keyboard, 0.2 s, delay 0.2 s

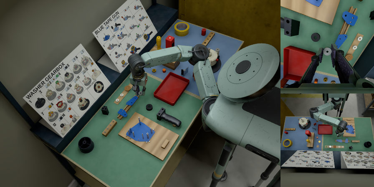R -119 1236 922, -1 100 0, -96 -1 28, 23. Base. Camera 1343, -8 80 59, 100 10 0

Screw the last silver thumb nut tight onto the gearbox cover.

> d47 r3 w24 q3 x9
